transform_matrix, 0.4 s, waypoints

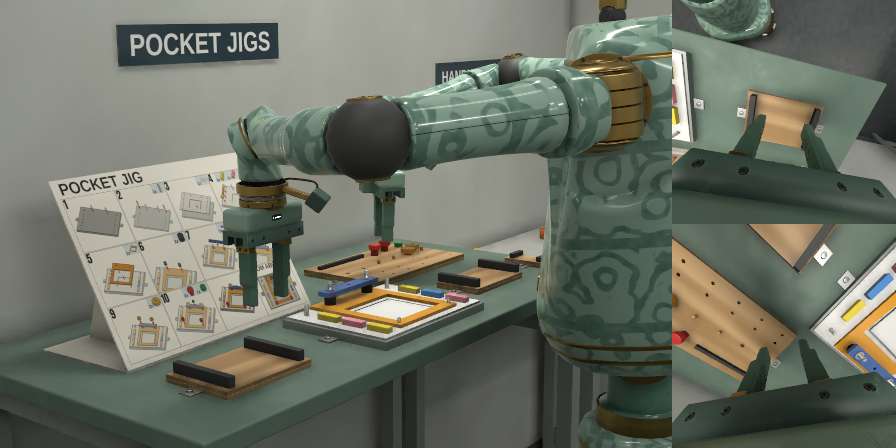R 477 -288 102, 3 0 -100, -52 85 -1, 41. L 487 264 126, 0 0 -100, 35 94 0, 50. Base. Camera -39 1518 479, 31 -93 -19, -95 -32 -2
right matrix: -0.852 -0.524 0.026 0.477 -0.524 0.852 0.004 -0.288 -0.024 -0.010 -1.000 0.102; gripper: 0.041
left matrix: -0.936 0.353 -0.002 0.487 0.353 0.936 -0.003 0.264 0.001 -0.003 -1.000 0.126; gripper: 0.050
base: 0.000 0.000 0.000

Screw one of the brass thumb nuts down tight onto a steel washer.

right matrix: -0.453 -0.891 0.011 0.482 -0.891 0.453 0.000 -0.388 -0.005 -0.010 -1.000 0.102
left matrix: -0.936 0.353 -0.002 0.487 0.353 0.936 -0.002 0.264 0.001 -0.002 -1.000 0.126
